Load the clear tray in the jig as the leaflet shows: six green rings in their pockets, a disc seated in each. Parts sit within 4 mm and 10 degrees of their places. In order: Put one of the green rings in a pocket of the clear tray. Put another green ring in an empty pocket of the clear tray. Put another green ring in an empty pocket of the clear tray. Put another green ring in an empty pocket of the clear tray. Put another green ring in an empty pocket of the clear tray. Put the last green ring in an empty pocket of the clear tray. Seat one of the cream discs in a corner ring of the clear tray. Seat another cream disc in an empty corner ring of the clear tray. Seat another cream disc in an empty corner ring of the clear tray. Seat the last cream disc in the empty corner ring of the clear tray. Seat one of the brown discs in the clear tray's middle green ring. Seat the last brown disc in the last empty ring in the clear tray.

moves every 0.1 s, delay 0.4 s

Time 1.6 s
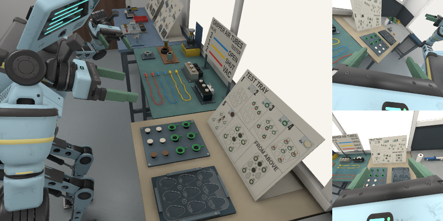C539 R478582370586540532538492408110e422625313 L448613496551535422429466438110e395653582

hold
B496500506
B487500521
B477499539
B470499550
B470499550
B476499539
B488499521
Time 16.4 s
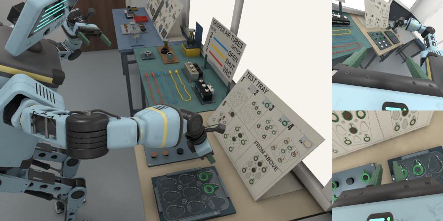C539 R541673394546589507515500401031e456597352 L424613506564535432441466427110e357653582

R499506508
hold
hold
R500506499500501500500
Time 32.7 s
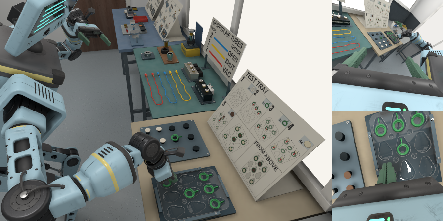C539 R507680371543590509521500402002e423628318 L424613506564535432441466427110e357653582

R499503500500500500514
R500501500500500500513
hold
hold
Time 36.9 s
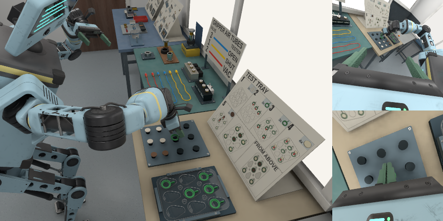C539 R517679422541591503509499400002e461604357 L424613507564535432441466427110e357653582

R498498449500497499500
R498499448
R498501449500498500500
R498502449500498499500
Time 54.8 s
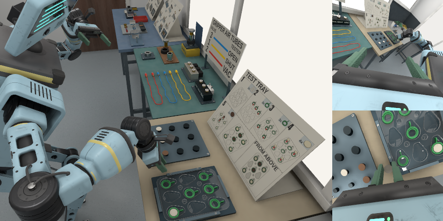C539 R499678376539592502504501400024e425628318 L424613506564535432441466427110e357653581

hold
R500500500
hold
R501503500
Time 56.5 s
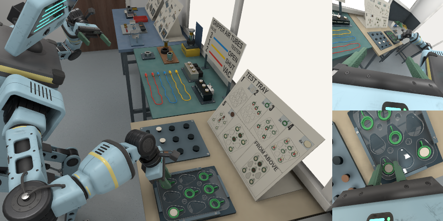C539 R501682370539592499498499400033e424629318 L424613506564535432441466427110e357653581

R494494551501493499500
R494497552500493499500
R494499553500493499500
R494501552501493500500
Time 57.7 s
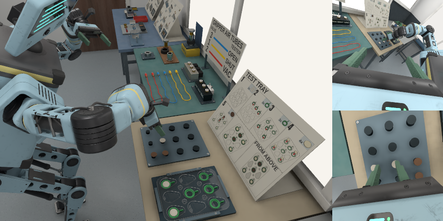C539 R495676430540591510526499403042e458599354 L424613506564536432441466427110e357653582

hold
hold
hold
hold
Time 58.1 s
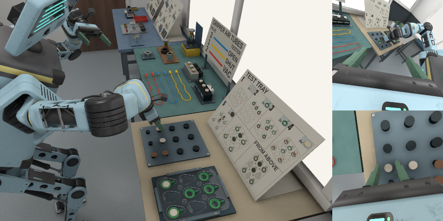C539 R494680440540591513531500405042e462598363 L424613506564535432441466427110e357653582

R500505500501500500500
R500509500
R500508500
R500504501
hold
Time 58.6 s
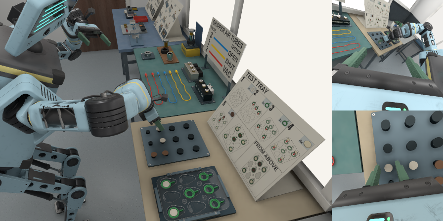C539 R494680440540591513532500405042e462598363 L424613506564535432441466427110e357653582

hold
R500500500500500500478
hold
hold
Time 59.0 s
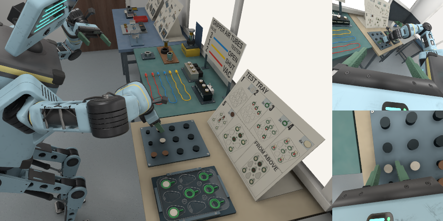C539 R494683440540591514532500405042e462599364 L424613506564535432441466427110e357653582

hold
R500499499
R503494496500500500494
R506488490500501500500
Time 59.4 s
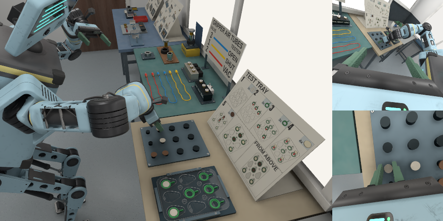C539 R494683440540591514532500405024e462599364 L424613506564535432441466427110e357653582

R515484478500503500500
R523483466500504500500
R528487458500505500500e484507466
R529492455500506500500e485512469
R530495454499506500500
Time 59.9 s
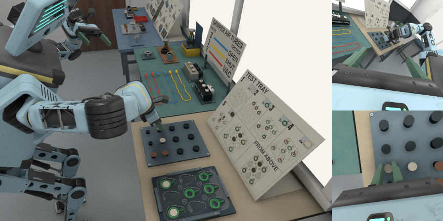C539 R495680438540591513531500405024e461599361 L424613506564535432441466427110e357653582

R531498454499506500500
R531500454500506500500
R531502454500506500500
R531504454500506499500
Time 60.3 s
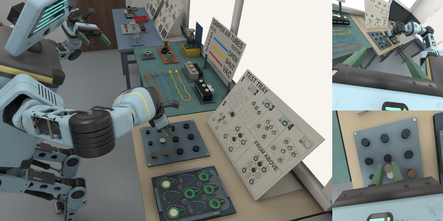C539 R506674421541591511524501403024e455601348 L424613506564535432441466427110e357654582

R530507455500506499500
R529509456500506500500e497510494
R526511459499506500500e500508498
R520510471499505499500e501505500
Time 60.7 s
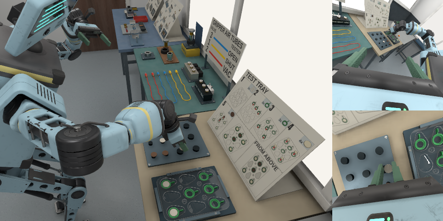C539 R520674400541591507516501401024e449605340 L424613506564535432441466427110e357653582

R512508483500504499500e502504501
R505504493
R501502498
hold
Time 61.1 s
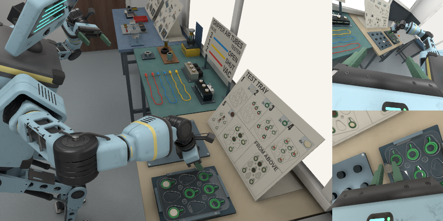C539 R533679379542591502506500400024e448609337 L424613506564535432441466427110e357653582

R500500500
hold
R501504500
R503507501499500501500
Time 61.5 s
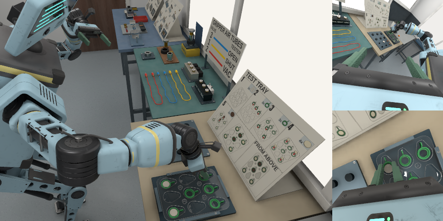C539 R535681376542591501503500400024e449610337 L424613506564535432441466427110e357653581

R502506501
R501503501500499500514
R500501500501500500509
hold
R500500500500500500500
R499499500
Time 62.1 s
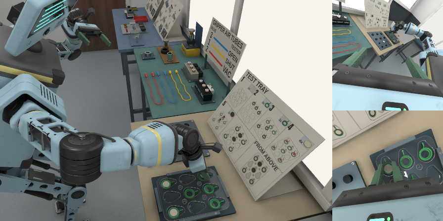C539 R536683377542591501503499400024e450610339 L424613506564535432441466427110e357653581

R497494503
R494488507
R485484518500498500500
R476482528500496500509
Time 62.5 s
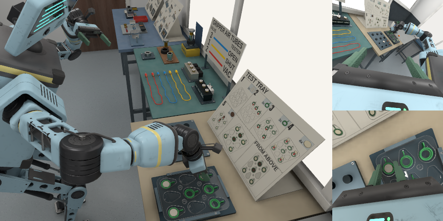C539 R536683377542591501504500400033e450610339 L424613506564535432441466427110e357653581

R470486535500495500500
R467491538500495500500
R466496539500495500500e502498503
R466499539500495500500
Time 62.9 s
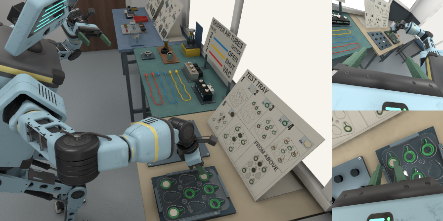C539 R530676384542591503506500400035e448607337 L424613506564535432441466427110e357653581

R466502540500495500500
R467504540500495500500
R468509538500495500500
R471511534500495500500
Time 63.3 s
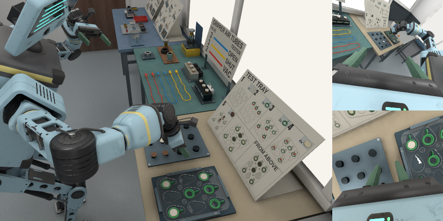C539 R517674399542591505513500401042e448606337 L424613506564535432441466427110e357653581

R479511524500496501500
R487510515
R494506507501499500500
hold
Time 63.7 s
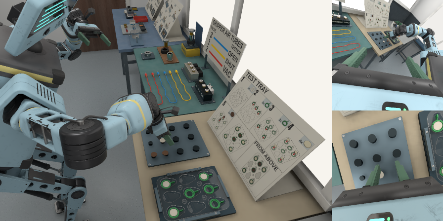C539 R503676416542590508520499402042e452602343 L424613506564535432441466427110e357653581

hold
hold
R500506500
R500512500500499500500
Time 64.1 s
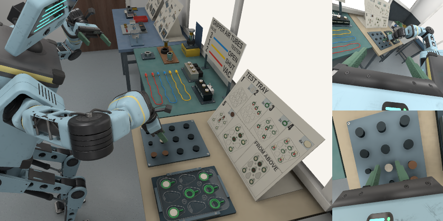C539 R498679422542590510523500403042e455601348 L424613506564535432441466427110e357653582

R500510500
R501504500
R500501500
hold
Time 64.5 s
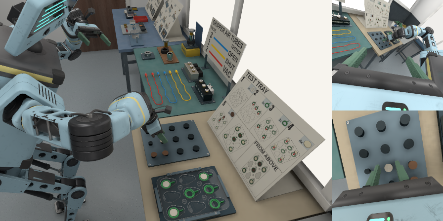C539 R498681422541590510523500403042e455602348 L424613506564535432441466427110e357653581

R500500500500500500478
hold
hold
hold
R500499499
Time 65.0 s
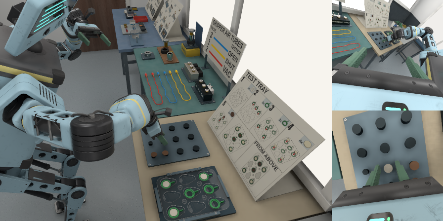C539 R498683422541590510524500403042e455603348 L424613506564535432441466427110e357653581

R502494496500500500494e497502495
R506489491500501500500e494501491
R513485478500502500500e488502483
R520483467500504500500e483505476
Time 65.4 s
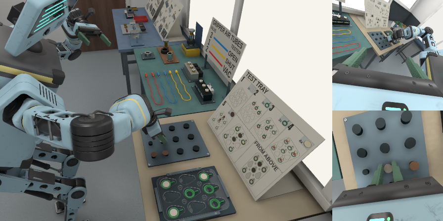C539 R498683422541590510524500403024e455603348 L424613506564535432441466427110e357653581

R525487459500505500500e483509477
R527491456499505500500e484510479
R528494455499505500500e485511481
R528497455500505500500
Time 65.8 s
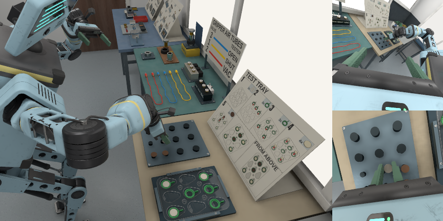C539 R502678415542590510522500402024e452603344 L424613507564535432441466427110e357653581

R528498455500505500500
R527500455500506500500
R527502455500506499500
R528503455499505499500
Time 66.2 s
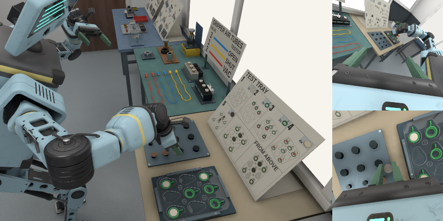C539 R514674396542591506514500401024e445607334 L424613506564535432441466427110e357653581

R528504455499505500500
R527506456500505500500
R526509458500505500500
R524510461500505499500e508504506
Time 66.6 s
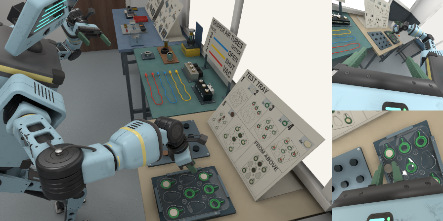C539 R526675376542591503506500400024e441611330 L424613506564535432441466427110e357653581

R518509471500505499500
R511508483
R505504493499502500500
hold
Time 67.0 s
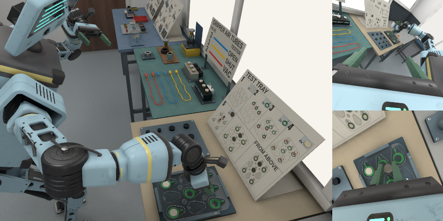C539 R537678357542591499499500400024e443611331 L424613506564535432441466427110e357653581

hold
R500504500
R500508499
R500506500501500499500
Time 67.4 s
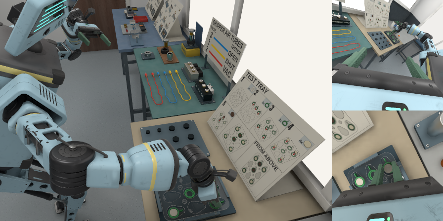C539 R541681350542591497494499400024e445612333 L424613506564535432441466427110e357653581

R501502501501500499514
R500501500500500500509
hold
R500500500
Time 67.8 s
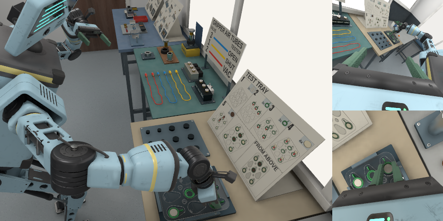C539 R541683350542591497494499400024e446613334 L424613506564535432441466427110e357653581

R500499501
R498494503
R494489508500499500500
R485485518500498500500
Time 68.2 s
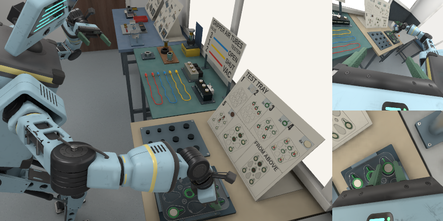C539 R541683350543590497494500400033e446613334 L424613506564535432441466427110e357653581

R477484528500497500510
R473486535500496500500
R471490538500496501500
R470495539500496501500
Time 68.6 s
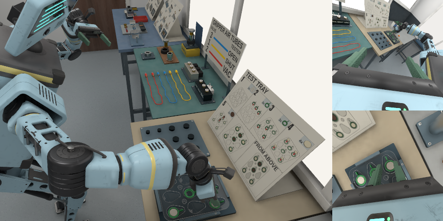C539 R538679354543590498496500400033e443612331 L424613506564535432441466427110e357653581

R470498540500496501500e497503497
R469500540500496501500
R469502539500496501500
R470503539500495501500
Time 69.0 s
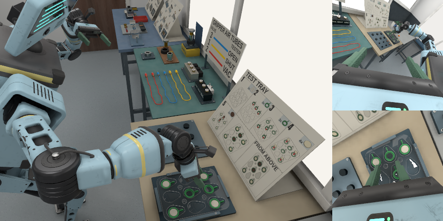C539 R526674370543590500502500400043e439612328 L424613506564535432441466427110e357653581

R470505540500495501500
R471508539500496501500
R474511535501496501500
R481511525501496501500
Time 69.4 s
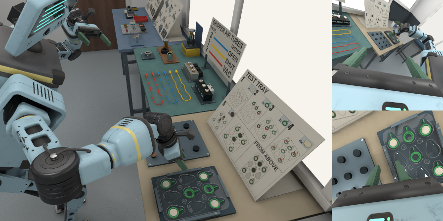C539 R514674386542591503507500400043e439612328 L424613506564535432441466427110e357653582

R488509514500497500500
R495505507
R499502502
hold
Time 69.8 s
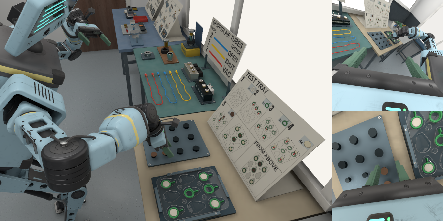C539 R502678402541591506514500401043e445608334 L424613506564535432441466427110e357653582

hold
R501506500500500501500e501505499
R501511501e503506501
R501509500e502503501
R500504500e501500501
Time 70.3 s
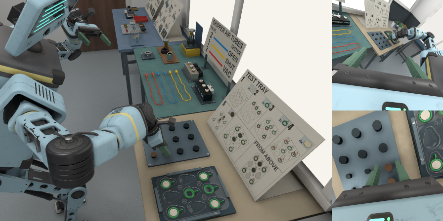C539 R500680404541591506515500401043e445607334 L424613506564535432441466427110e357653582

Re501499502
hold
hold
R500500500501500500477
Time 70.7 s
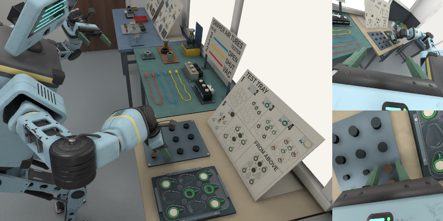C539 R501683404540591506515500401043e446609335 L424613506564535432441466427110e357653581

hold
R500500500500500500500
hold
R501499500
